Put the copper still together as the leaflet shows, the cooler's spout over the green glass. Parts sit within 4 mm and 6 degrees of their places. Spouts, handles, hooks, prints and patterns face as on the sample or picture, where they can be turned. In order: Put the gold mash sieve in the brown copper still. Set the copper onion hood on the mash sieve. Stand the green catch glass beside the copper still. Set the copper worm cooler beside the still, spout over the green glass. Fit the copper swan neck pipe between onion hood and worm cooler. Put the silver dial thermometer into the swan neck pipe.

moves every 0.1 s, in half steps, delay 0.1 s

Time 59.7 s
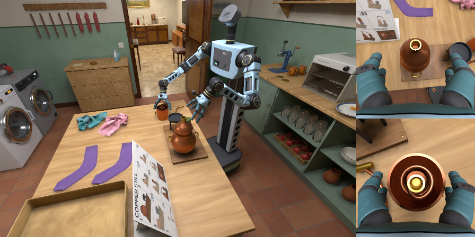C535 R459694571494587451401500513112t519429628i519571628m481572628r481429628e513629653 L515640465440580493486499599111t519574627i519427627m481427627r481573627e611636487

Rt500505502i500493503m500489504r500507503
Rt500497499i500504499m500502499r500496499
hold
hold
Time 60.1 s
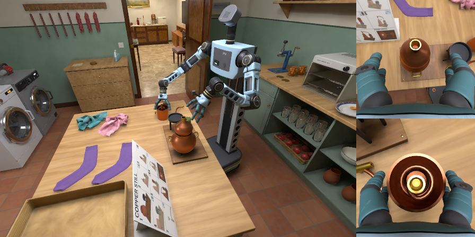C535 R459695570494587451401500513112t519432630i519567630m481565631r481433630e513629653 L515640465440580493486499599111t519574627i519427627m481427627r481573627e611636487

Ri500502499
Rt500507502i500493502m500496502r500506502
Ri500493502
Rt500505502i500495502
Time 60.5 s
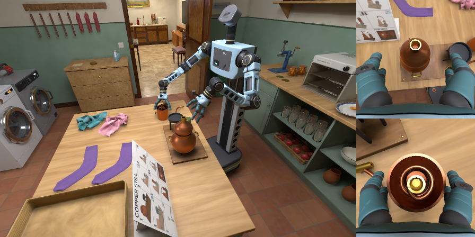C535 R459695570494587451401500513112t519434630i519566630m481567630r481433630e513629653 L515640465440580493486499599111t519574627i519427627m481427627r481573627e611636487

Rt500507501i500493501m500496501r500506501
Rm500494500r500506500
Ri500495500r500505500
Rt500504500i500496500m500495500r500505500
